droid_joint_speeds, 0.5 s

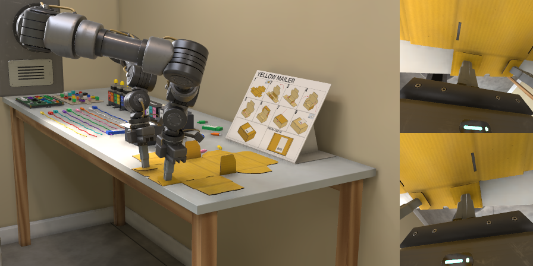R joints 78 33 -113 106 -51 -11 -32, 437 -176 20, -3 24 -97, 16 -96 -24, 0. L joints 75 5 -109 99 -58 -21 8, 413 -24 20, 5 -24 -97, 16 -96 24, 0. Torso joints 844. Base. Camera -184 -1917 595, 37 90 -23, 92 -38 1

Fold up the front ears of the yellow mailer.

[0.22, 0.12, -0.03, 0.01, -0.25, 0.08, -0.03, 0.64, 0.23, 0.14, -0.03, 0.25, -0.26, 0.18, 0.20, 0.64, 0.000, 0.000, 0.000, 0.000]
